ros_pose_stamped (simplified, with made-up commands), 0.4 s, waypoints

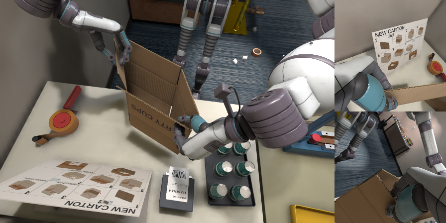R 677 -182 316, 27 30 -91, -69 72 4, 0, tips 22 53 152, 29 73 155, 6 69 153. L 828 88 302, -51 -54 -67, -85 19 49, 0, tips 23 -43 153, 27 -61 152, 6 -64 153. Base. Camera 1032 104 784, -44 -12 -89, -33 95 3
right_pose: {position: {x: 0.6769, y: -0.1817, z: 0.3164}, orientation: {x: -0.361, y: 0.909, z: 0.093, w: 0.185}}
right_gripper: {position: 0.0000}
right_thumb: {thumb_x: 0.0218, thumb_y: 0.0533, thumb_z: 0.1522}
right_index: {index_x: 0.0294, index_y: 0.0727, index_z: 0.1546}
right_middle: {middle_x: 0.0062, middle_y: 0.0690, middle_z: 0.1528}
left_pose: {position: {x: 0.8278, y: 0.0881, z: 0.3020}, orientation: {x: 0.637, y: -0.656, z: 0.016, w: 0.404}}
left_gripper: {position: 0.0000}
left_thumb: {thumb_x: 0.0229, thumb_y: -0.0434, thumb_z: 0.1530}
left_index: {index_x: 0.0270, index_y: -0.0609, index_z: 0.1522}
left_middle: {middle_x: 0.0064, middle_y: -0.0640, middle_z: 0.1527}
base: {forward: 0.0000, left: 0.0000, turn_left: 0.000}

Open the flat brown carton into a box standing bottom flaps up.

right_pose: {position: {x: 0.6715, y: -0.1849, z: 0.3154}, orientation: {x: -0.367, y: 0.908, z: 0.092, w: 0.180}}
right_thumb: {thumb_x: 0.0228, thumb_y: 0.0770, thumb_z: 0.1414}
right_index: {index_x: 0.0292, index_y: 0.0525, index_z: 0.1463}
right_middle: {middle_x: 0.0062, middle_y: 0.0640, middle_z: 0.1508}
left_pose: {position: {x: 0.8322, y: 0.0938, z: 0.2989}, orientation: {x: 0.631, y: -0.665, z: 0.007, w: 0.400}}
left_thumb: {thumb_x: 0.0258, thumb_y: -0.0684, thumb_z: 0.1440}
left_index: {index_x: 0.0290, index_y: -0.0460, index_z: 0.1442}
left_middle: {middle_x: 0.0068, middle_y: -0.0587, middle_z: 0.1496}
base: {forward: -0.0001, left: 0.0002, turn_left: 0.000}
